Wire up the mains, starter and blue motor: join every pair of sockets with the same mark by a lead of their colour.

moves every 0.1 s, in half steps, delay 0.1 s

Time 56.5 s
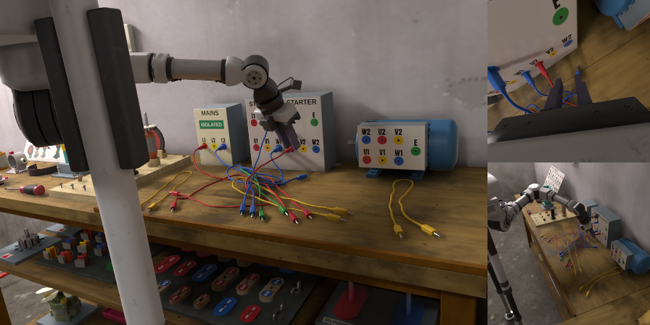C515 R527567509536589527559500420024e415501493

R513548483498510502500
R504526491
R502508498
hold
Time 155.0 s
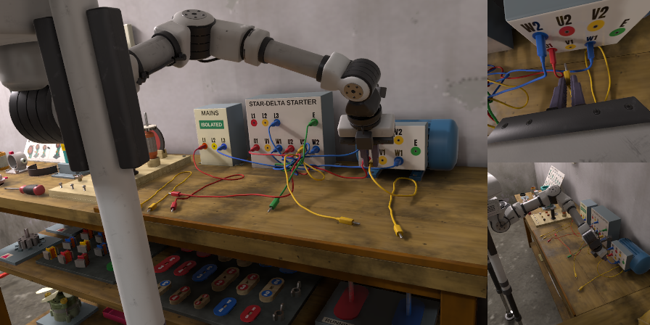C515 R567574475525587543587500450010e473491479

hold
R500500500
hold
R502500502
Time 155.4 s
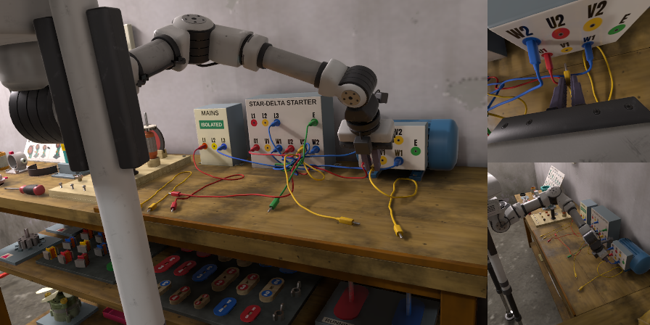C515 R567575475526587542585500447010e473491479

R511498506
R520494510
R521496512502500500500
R515498513
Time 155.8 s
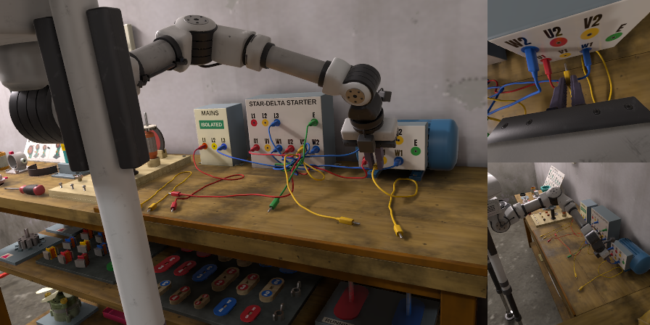C515 R571574477526587542585500447010e474492478

R508500511
R508498509
R508500509
R509500513
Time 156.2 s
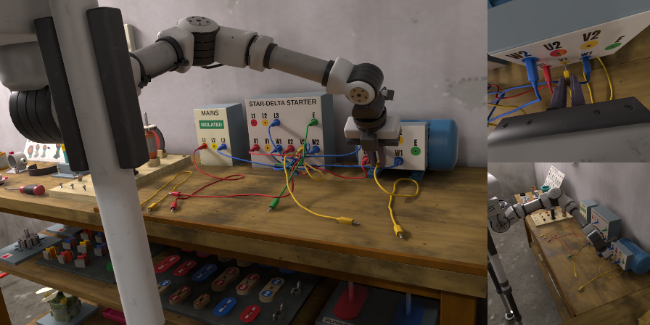C515 R572574479526587543585500447010e475493478

R507500515
R509498516
R513500522502498498500
R513500524504500497500
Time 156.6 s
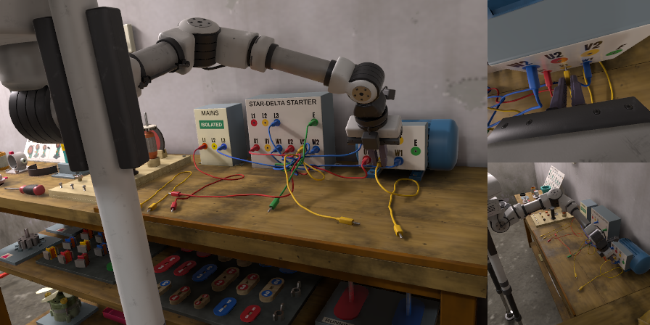C515 R574574481525587542585500448010e476494478

R514502528
R517502531505500495500
R513502526
R513502524
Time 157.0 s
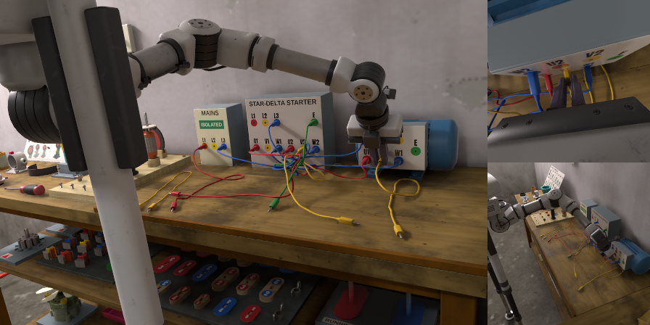C515 R574574482525587542585500447010e476494478

R509502516
R504500509504500497500
R504500507
hold
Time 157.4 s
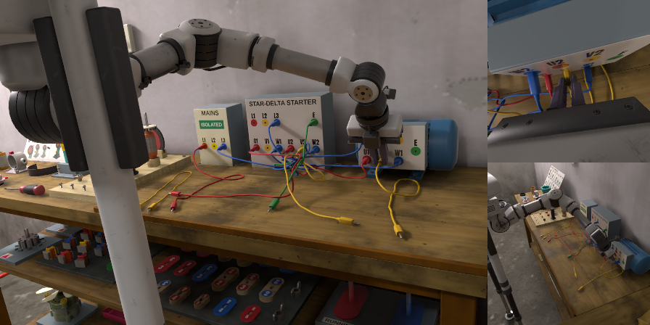C515 R574574482526587542585500447010e476494478

hold
R504500509502500498514
hold
hold
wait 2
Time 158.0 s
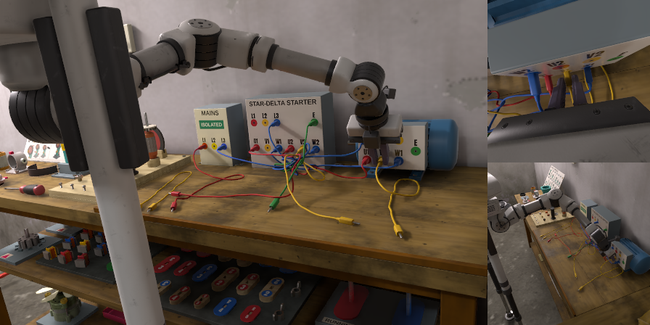C515 R575574483526587543585500447024e476494478

hold
R494490493502502500500
R491472484500506500500
R481450469500514500500
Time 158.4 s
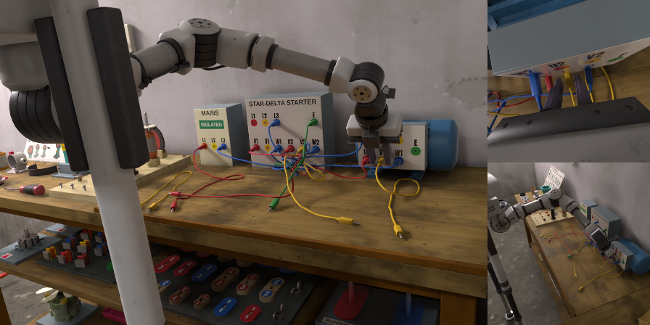C515 R574572482527586543584500446024e475493478

R472434455500522500500
R464430444500530500500e445470521
R458432435498538500500e436484527
R453446430498548500503e431494531
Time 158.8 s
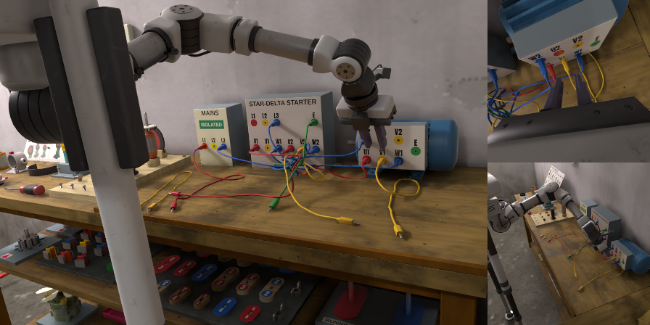C515 R568560473534586538574500433024e468486480

R450464427500556500500e430498529
R448490427500562502500e434532536
R451512430500564502500e438546535
R454528436498564500500
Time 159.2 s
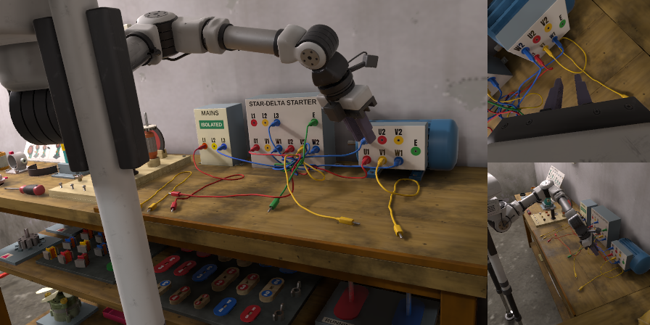C515 R558554458546586522542501409024e454487486

R455540438498562500500
R453546440500562500500
R455554440500562502500e464524514
R456556444500560502500e473520510
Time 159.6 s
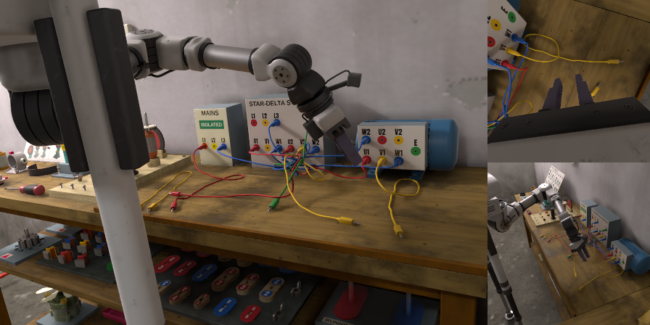C515 R547563444550586497494501400027e441496492

R460556445498554500500e481526508
R466552454498544500500
R474548464500532502500
R483534479500520502500
